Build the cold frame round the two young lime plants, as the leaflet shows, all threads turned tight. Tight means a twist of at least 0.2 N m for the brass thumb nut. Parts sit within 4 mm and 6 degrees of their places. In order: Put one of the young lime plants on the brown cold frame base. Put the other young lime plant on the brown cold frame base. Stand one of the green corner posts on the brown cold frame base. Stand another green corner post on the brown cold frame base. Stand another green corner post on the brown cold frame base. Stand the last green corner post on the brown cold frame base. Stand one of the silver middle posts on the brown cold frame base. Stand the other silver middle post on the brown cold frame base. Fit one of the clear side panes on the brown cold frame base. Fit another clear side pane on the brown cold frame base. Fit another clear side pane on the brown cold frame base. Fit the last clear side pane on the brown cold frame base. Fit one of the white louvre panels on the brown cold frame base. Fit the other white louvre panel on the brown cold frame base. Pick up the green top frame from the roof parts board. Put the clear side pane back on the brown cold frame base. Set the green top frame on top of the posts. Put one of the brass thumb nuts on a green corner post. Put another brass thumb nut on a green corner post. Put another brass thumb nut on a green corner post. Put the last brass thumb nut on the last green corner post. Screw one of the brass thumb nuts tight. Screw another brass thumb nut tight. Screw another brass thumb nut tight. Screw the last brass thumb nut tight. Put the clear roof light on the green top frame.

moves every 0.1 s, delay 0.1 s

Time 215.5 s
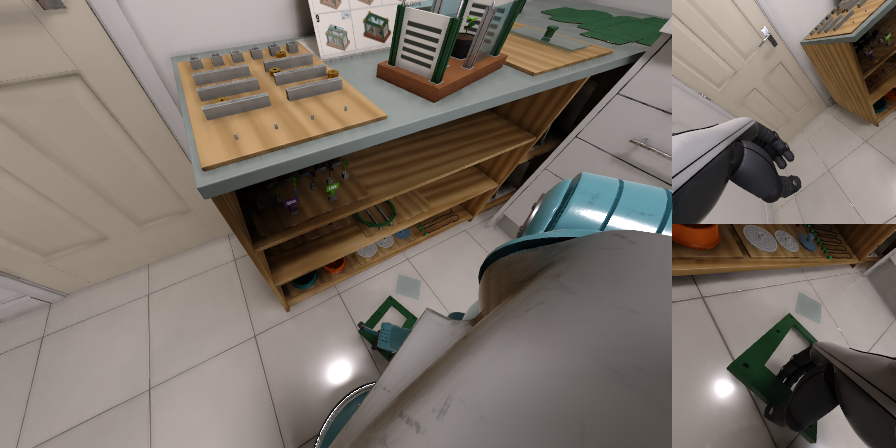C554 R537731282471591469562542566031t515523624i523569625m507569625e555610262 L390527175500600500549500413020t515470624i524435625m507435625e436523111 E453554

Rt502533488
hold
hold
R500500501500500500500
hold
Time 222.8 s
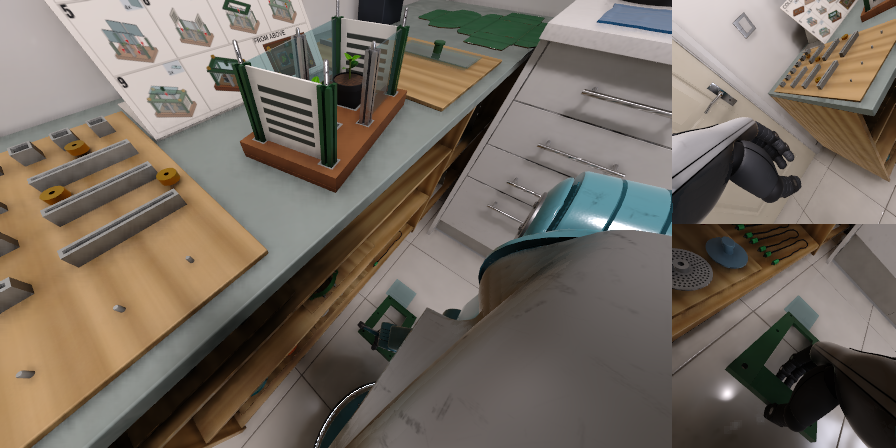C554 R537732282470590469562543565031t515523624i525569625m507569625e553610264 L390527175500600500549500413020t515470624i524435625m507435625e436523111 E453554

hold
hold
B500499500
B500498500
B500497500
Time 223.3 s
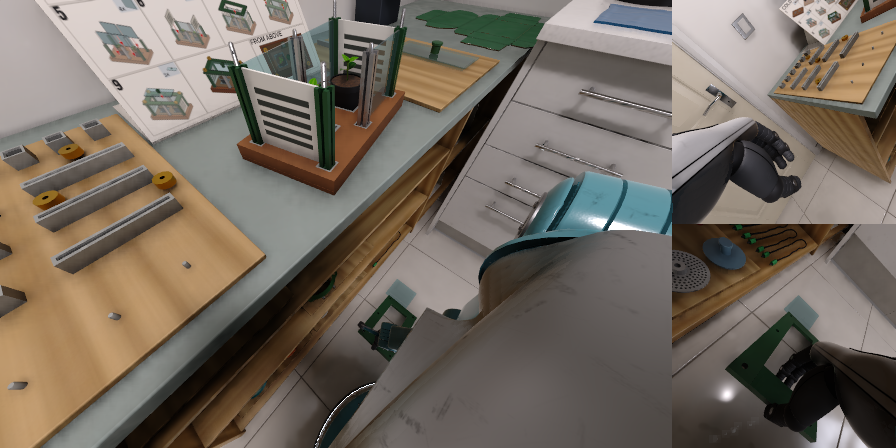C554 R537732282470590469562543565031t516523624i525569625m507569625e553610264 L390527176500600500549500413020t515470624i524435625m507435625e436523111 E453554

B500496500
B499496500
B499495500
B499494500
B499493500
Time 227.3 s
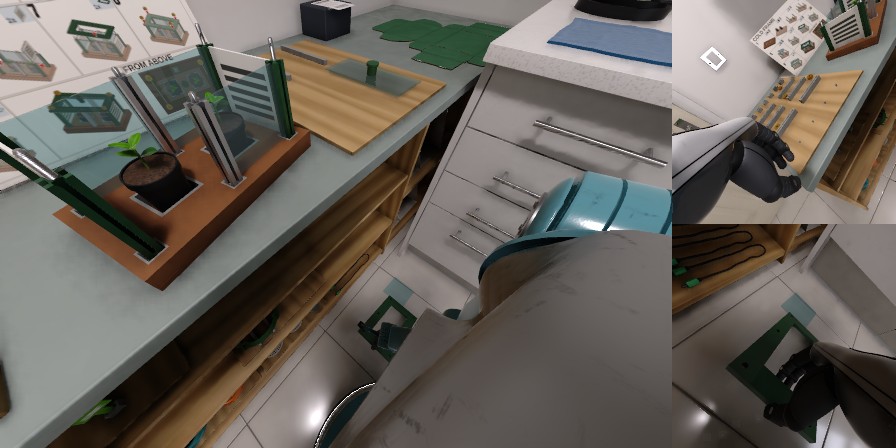C554 R537732282470590469562543565031t516523624i524569625m507569625e553610264 L390527175500600500549500413020t515470624i524435625m507435625e436523111 E453554

B498486500
B498487500
B498488500
B498488500
B498488500
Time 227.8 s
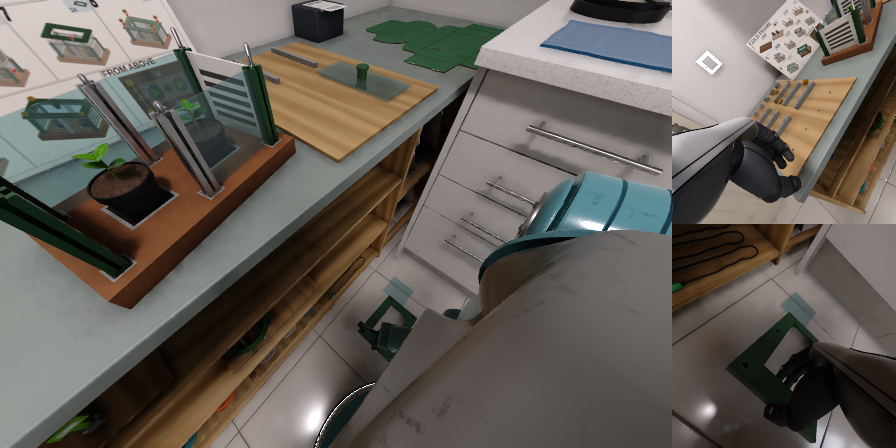C554 R537732282470590469562543565031t516523624i524569625m507569625e553610264 L390527175500600500549500413020t515470624i524435625m507435625e436523111 E453554

B498489500
B498490500
B498491500
B498492500
B499492500
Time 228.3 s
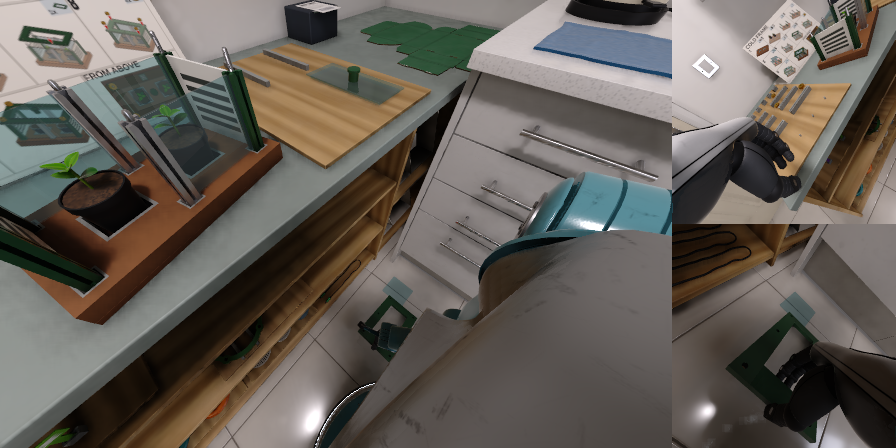C554 R537732282470590469562543565031t516523624i524569625m507569625e553610264 L390527175500600500549500413020t515470624i524435625m507435625e436523111 E453554

B499493500
B499494500
B499494500
B499495500
B499496500
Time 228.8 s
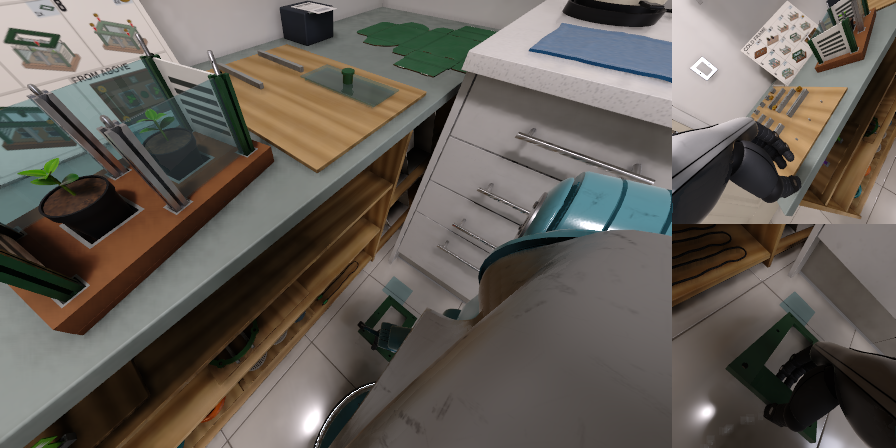C554 R537732282470590469562543565031t516523624i524569625m507569625e553610264 L390527176500600500549500413020t515470624i524435625m507435625e436523112 E453554

B500497500
hold
B500499500
hold
hold
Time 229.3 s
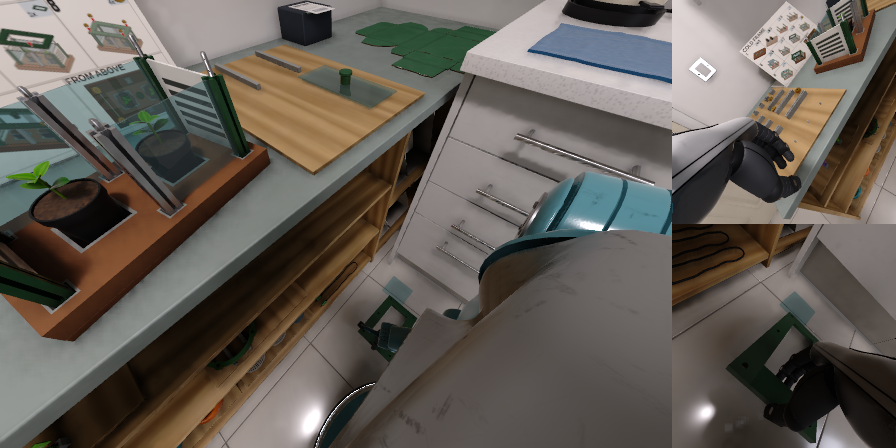C554 R537732282470590469562543565031t516523624i524569625m507569625e553610264 L390527175500600500549500413020t515470624i524435625m507435625e436523111 E453554

hold
hold
R499499499
R496498494
R493496489
R492495487
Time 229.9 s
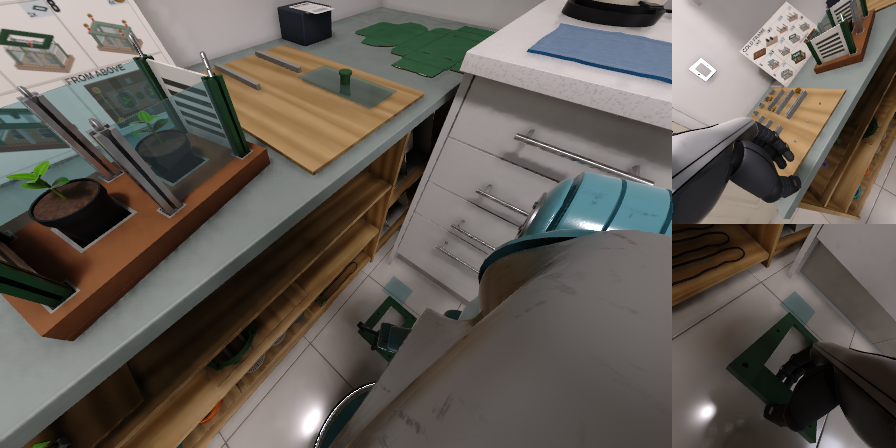C554 R537732282470590469562543565031t516523624i524569625m507569625e553610263 L390527175500600500549500413020t515470624i524435625m507435625e436523111 E453554

R492495488
R495497493
hold
R500499500
hold
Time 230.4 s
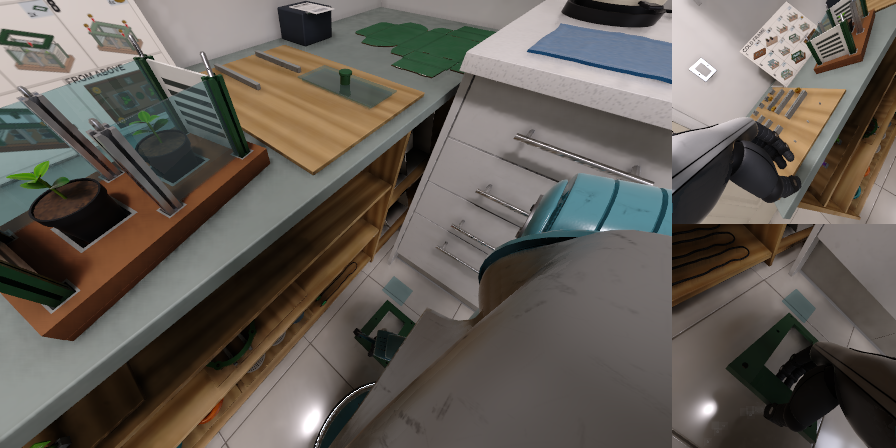C554 R533730277470590469562543565031t516523624i524569625m507569625e554609258 L390527175500600500549500413020t515470624i524435625m507435625e436523111 E453554

hold
R500500500 B504499501
B515495505
B528490509
B532488511
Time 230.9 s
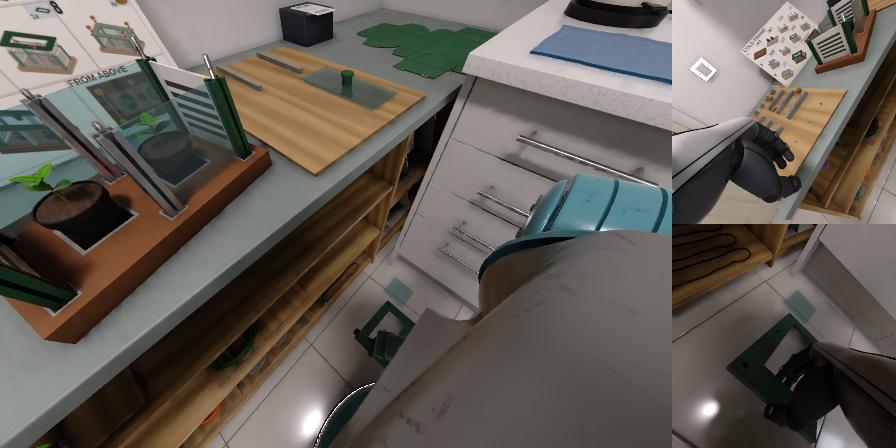C554 R533730277470590469562543565031t516523624i524569625m507569625e554609258 L390527176499600500549500413020t515470624i524435625m507435625e436524112 E453554

B524491508
B510496504
hold
Rt502534489
hold
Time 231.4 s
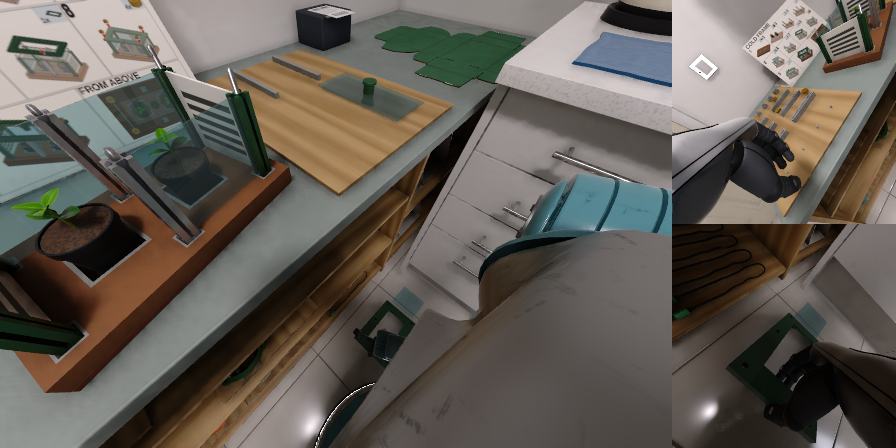C554 R533730277470590469562543565031t516523624i524569625m507569625e554609258 L390527176500600500549500413020t515470624i524435625m507435625e436523111 E453554

hold
hold
R500503500
R500507500
hold
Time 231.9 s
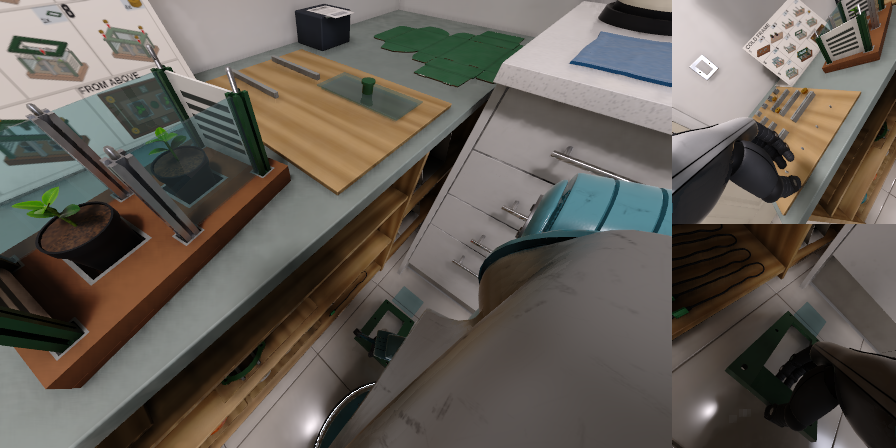C554 R533730277470590469562543565031t515523625i524568625m507569625e553609259 L390527176500600500549500413020t515470624i524435625m507435625e436523111 E453554

Rt504534488
hold
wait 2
B500499500
B500497499
B501495499
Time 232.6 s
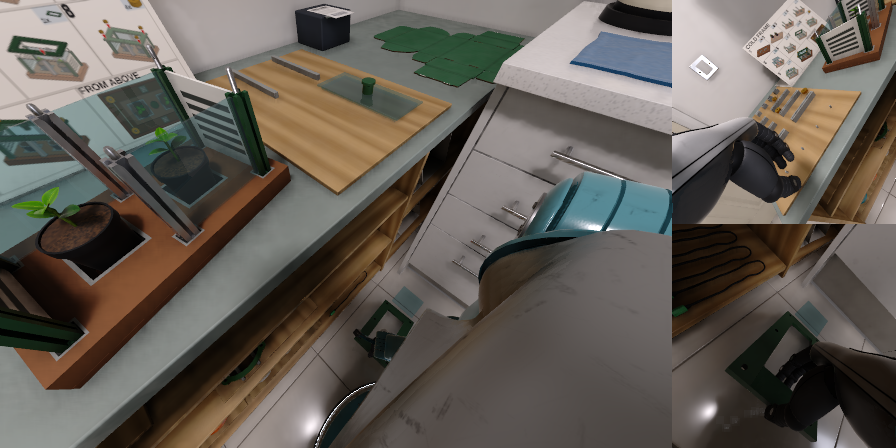C554 R533732277470590469562543565031t515523625i524568625m507569625e551610261 L390527175500600500549500413020t515470624i524435625m507435625e436523111 E453554

B501492499
B502490498
B502489498
Rt505534488 B502488498
B502487497
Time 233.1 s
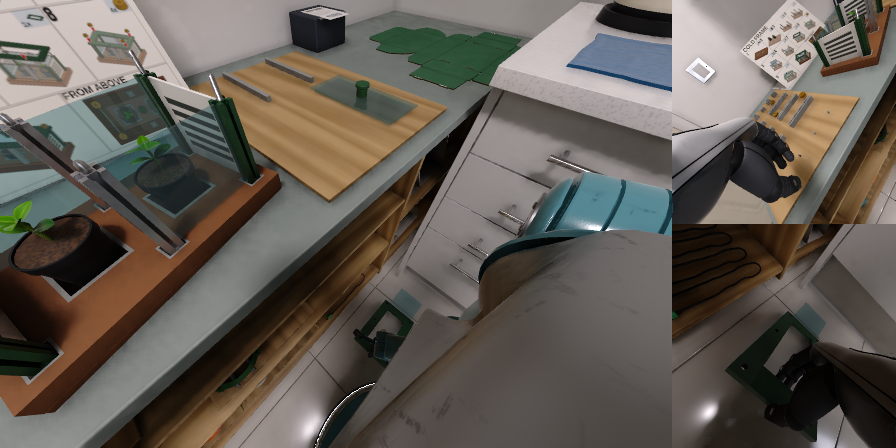C554 R533732276470590469562543565031t515523625i524568625m507569625e551610260 L390527175500600500549500413020t515470624i524435625m507435625e436523111 E453554

B502485497
B503485497
B503485497
B502485497
B502485497
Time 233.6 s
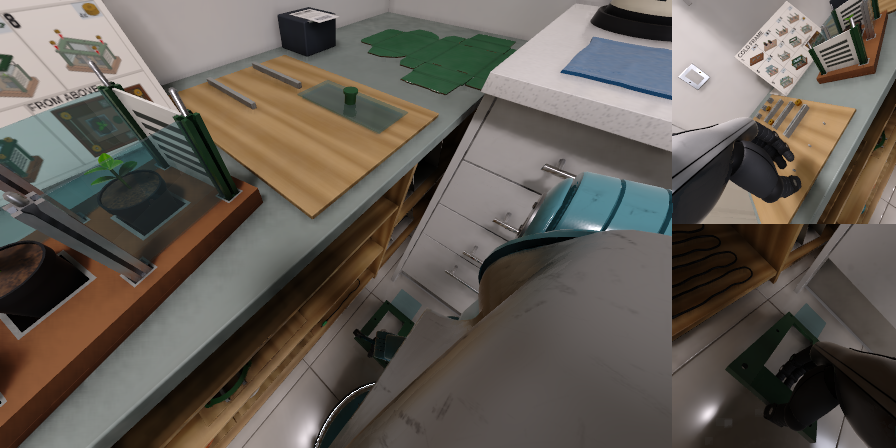C554 R533732276470590469562543565031t515523625i524568625m507569625e551610261 L390527175500600500549500413020t515470624i524435625m507435625e436523111 E453554

B502486497
B502487498
B502488498
B502489498
B502491498
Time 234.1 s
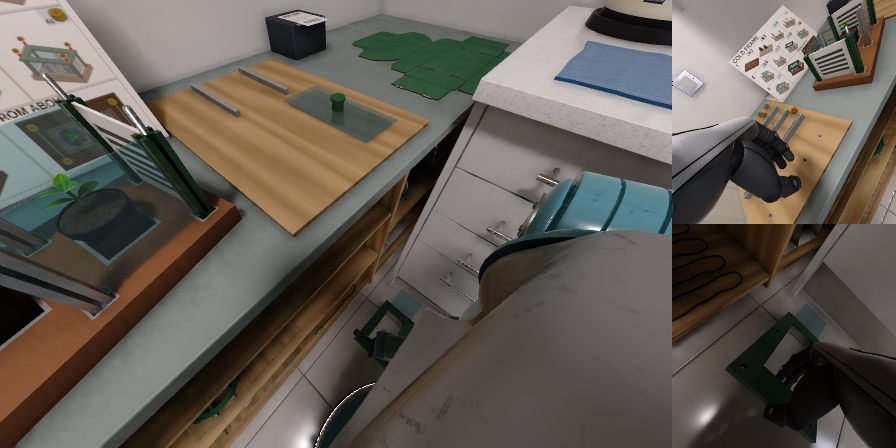C554 R533732277470590469562543565031t515523625i524568625m507569625e551610261 L390527175500600500549500413020t515470624i524435625m507435625e436523111 E453554

B501494499
B501496499
hold
hold
hold
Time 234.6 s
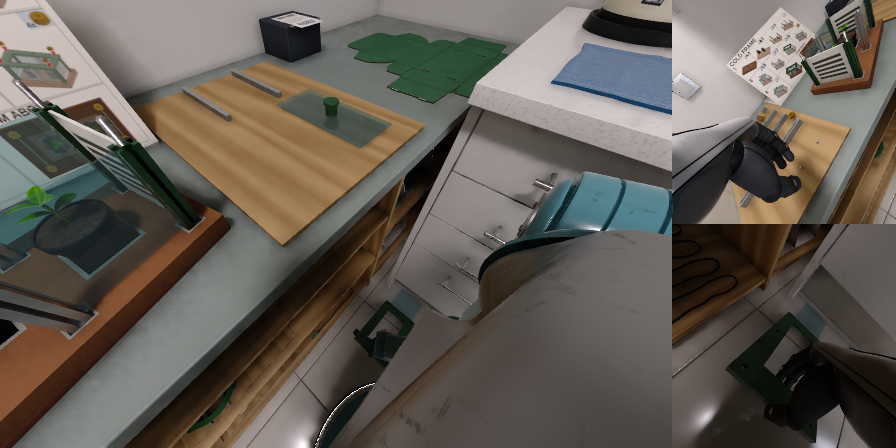C554 R533732277470590469562543565031t516523625i524568625m507569625e551610261 L390527175500600500549500413020t515470624i524435625m507435625e436523112 E453554

hold
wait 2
R502499501
R503499502
R504500502500499500500
R505500502
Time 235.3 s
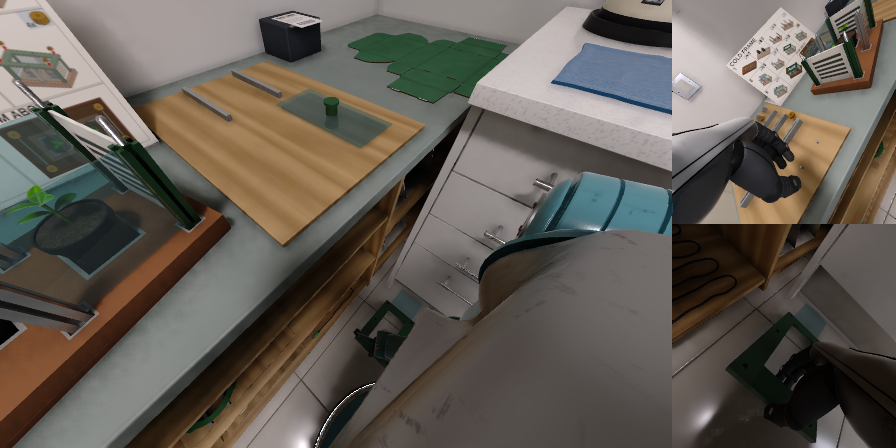C554 R534732277470590469562543565031t516523625i524568625m507569625e552610260 L390527175500600500549500413020t515470624i524435625m507435625e436523111 E453554

R505500502501499499500
R504499502501499499500
hold
hold
R500500500
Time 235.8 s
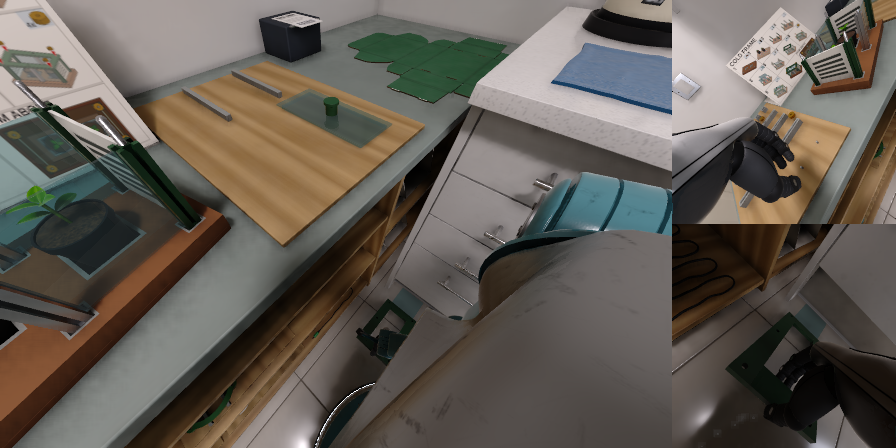C554 R536732278471590468561543566031t516523625i524568625m507569625e553610261 L390527175500600500549500413020t515470624i524435625m507435625e436523111 E453554

hold
hold
hold
hold
R501500501
hold
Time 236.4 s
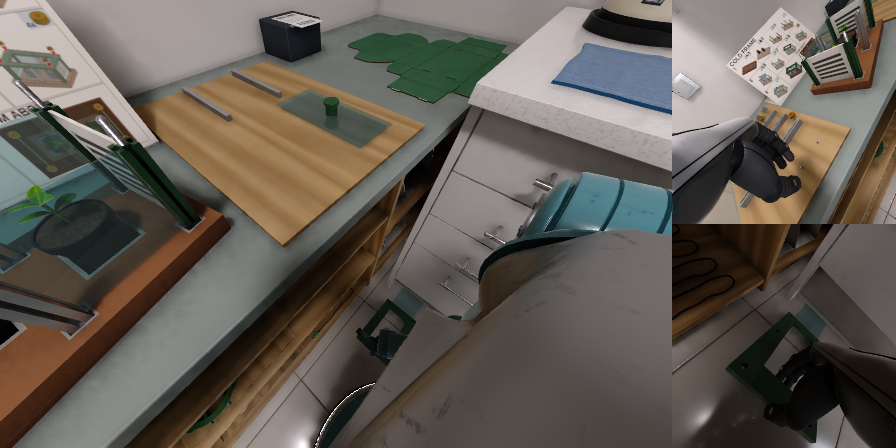C554 R536732278471590468561543566031t516523625i524568625m507569625e553610261 L390527175500600500549500413020t515470624i524435625m507435625e436523111 E453554

R501499502
R501499501m499483493
R502499501
hold
R501500502
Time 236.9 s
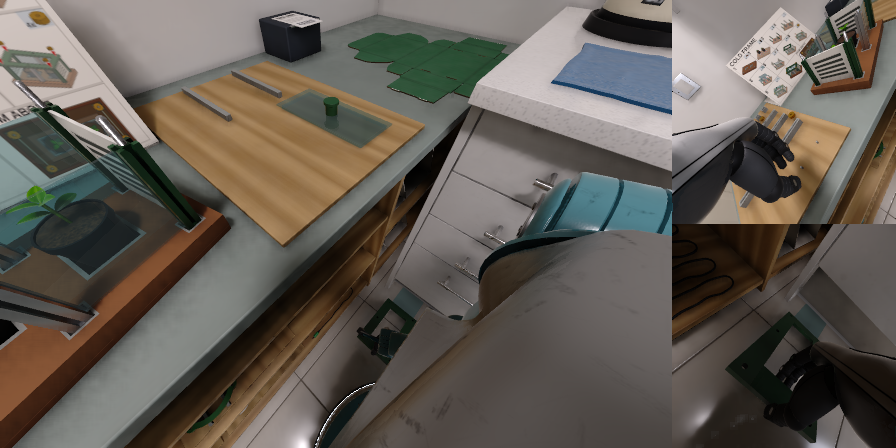C554 R536732278471590468561543566031t516523625i524568625m507569625e553610261 L390527175500600500549500413020t515470624i524435625m507435625e436523111 E453554

hold
R501500502
hold
R501499501
R501499501
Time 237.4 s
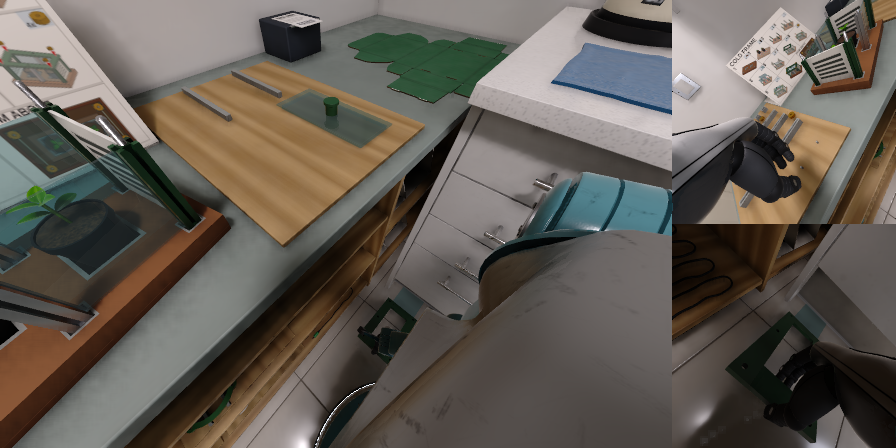C554 R537732279471590468561543566031t516523625i524568625m507569625e553610262 L390527175500600500549500413020t515470624i524435625m507435625e436523111 E453554

hold
R501500501
R501500502
R501499502
R501499501
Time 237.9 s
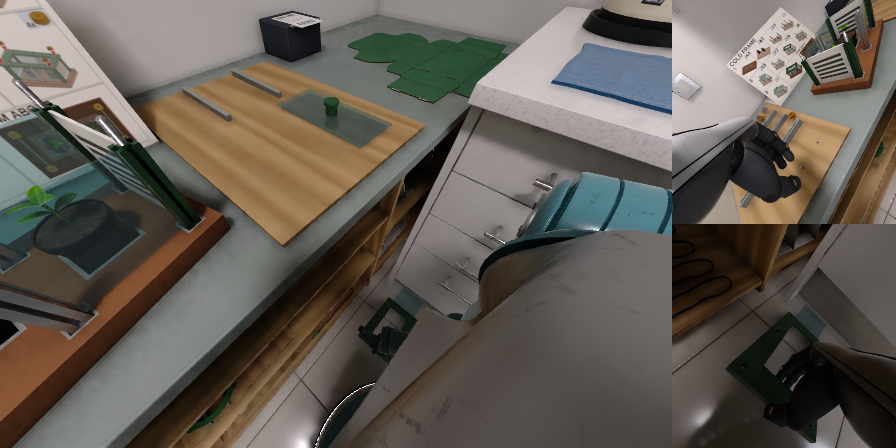C554 R537732279471590468561543566031t516523625i524568625m507569625e553610262 L390527175500600500549500413020t515470624i524435625m507435625e436523111 E453554

R502500501
hold
R501499502
hold
R501500501
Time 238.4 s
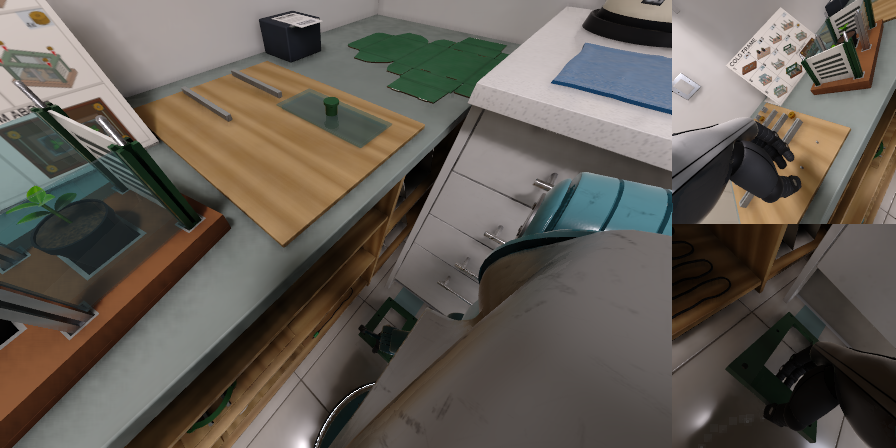C554 R538732280471590468561543566031t516523625i524568625m507569625e554610262 L390527175500600500549500413020t515470624i524435625m507435625e436523111 E453554

R501500501
hold
R501499501
hold
hold
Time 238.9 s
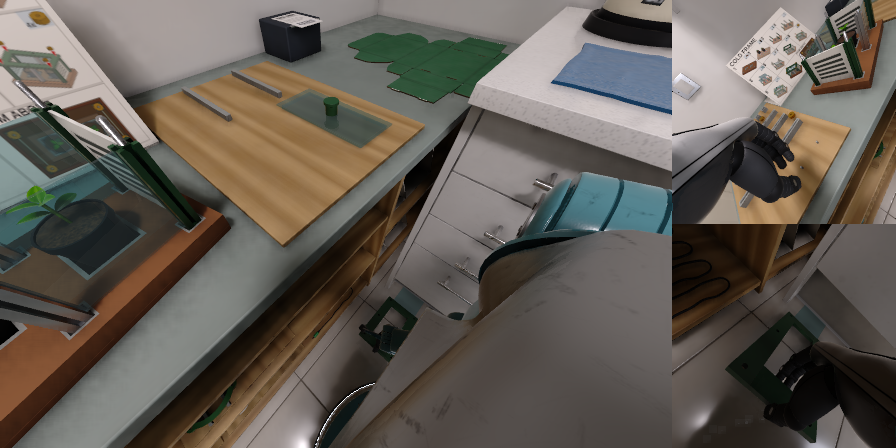C554 R538732280471590468561543566031t516523625i524568625m507569625e554610262 L390527175500600500549500413020t515470624i524435625m507435625e436523111 E453554

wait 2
R501500501
hold
R501500502
R501499501
R501499501
R501499501
